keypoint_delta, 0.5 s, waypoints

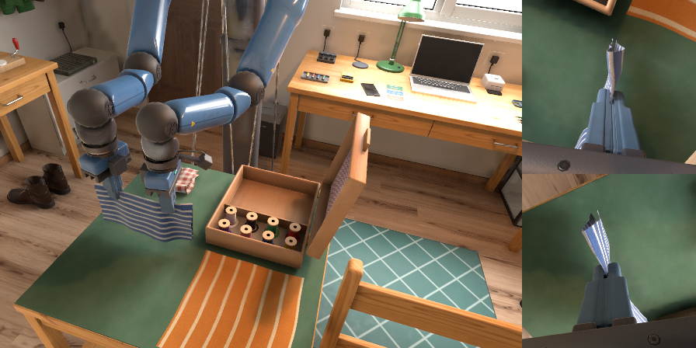R -303 554 602, 2 100 3, 45 -3 89, 2. L -171 554 564, 0 100 2, -9 2 -100, 2. Base. Camera 1465, 5 62 79, 100 -8 0

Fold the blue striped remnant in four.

R504498506499502505515499504 L505499505505500506491498514 B500500500
